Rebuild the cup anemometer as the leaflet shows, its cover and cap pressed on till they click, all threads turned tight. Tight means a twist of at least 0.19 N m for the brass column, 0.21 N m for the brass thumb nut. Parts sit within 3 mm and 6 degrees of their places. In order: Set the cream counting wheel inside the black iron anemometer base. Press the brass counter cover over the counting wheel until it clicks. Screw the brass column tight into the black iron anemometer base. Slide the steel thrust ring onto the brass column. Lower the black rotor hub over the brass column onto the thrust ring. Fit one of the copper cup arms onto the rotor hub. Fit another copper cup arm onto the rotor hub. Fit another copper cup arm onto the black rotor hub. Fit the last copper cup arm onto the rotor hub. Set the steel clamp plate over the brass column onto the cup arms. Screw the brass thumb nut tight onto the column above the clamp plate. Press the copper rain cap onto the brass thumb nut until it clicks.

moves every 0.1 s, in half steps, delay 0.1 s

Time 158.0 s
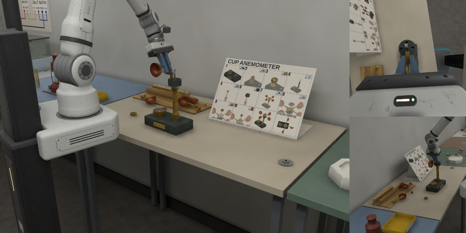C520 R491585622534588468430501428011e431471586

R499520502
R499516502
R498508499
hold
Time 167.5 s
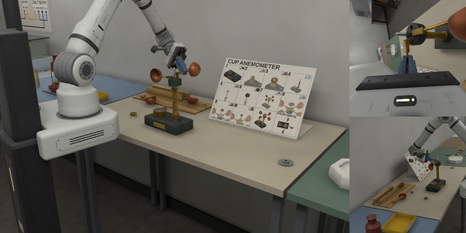C520 R508587627539553425460583538005e449491615

R500520500
R500516500
hold
hold
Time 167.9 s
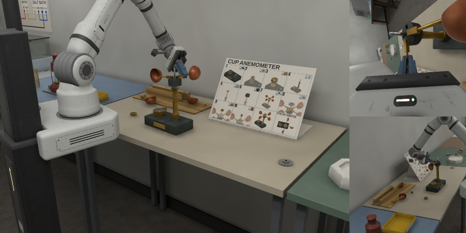C520 R508590627539553425460583538005e450493617

hold
R500500500500500500515
hold
hold
hold
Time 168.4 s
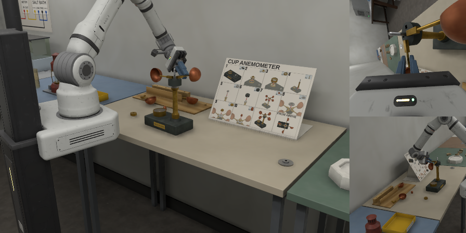C520 R508591627539553425460583538015e450493617

R498500499
hold
R495494508
R488482523
R477482544508504495500
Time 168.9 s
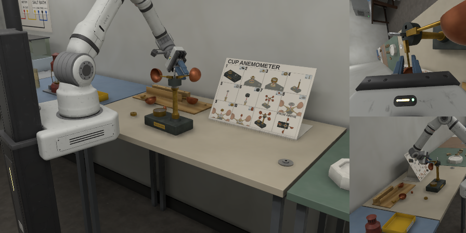C520 R508590628539553425460583538020e449493618

R464496565520506491500
R453516582535512486504
R444536597549520482500
R437548607559528478500
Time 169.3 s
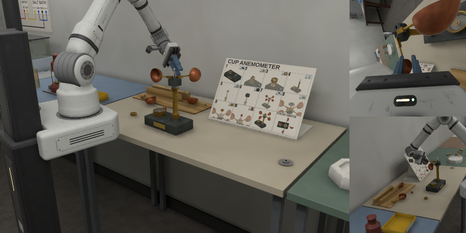C520 R501590640539561431467579551020e445493620

R433554609562534480500
R432556611563538486500
R432556608561542489500
R431556610559546492500
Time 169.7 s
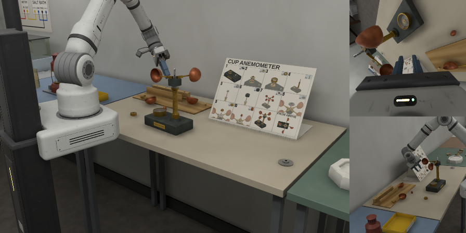C520 R485602666534583457497547588024e438495626

R431554610559548497500
R431552610558552501500
R431552610556554505500
R431552610554558508500
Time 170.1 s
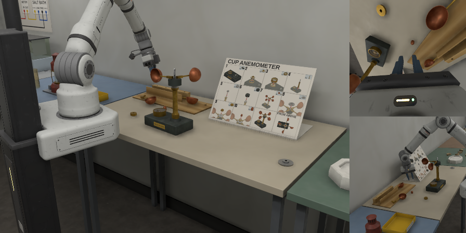C520 R472612686526594480528513595024e435498630

R431552610552560511500
R434552605547558515500
R441552597541554517500
R457550575532540513500
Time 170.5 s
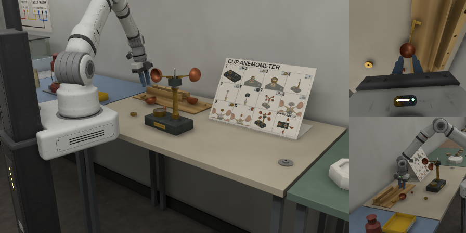C520 R455624712515599509569483570024e431507639

R478542543519522507500
R493528519510510504500
R500516507
R501508503
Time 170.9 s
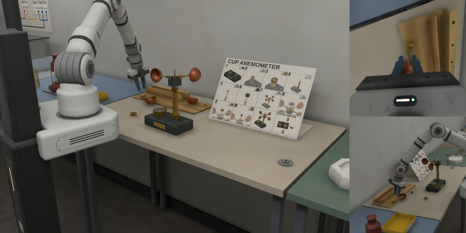C520 R451631721512597519580479557024e430512642

hold
hold
hold
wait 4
R503518502502500501500
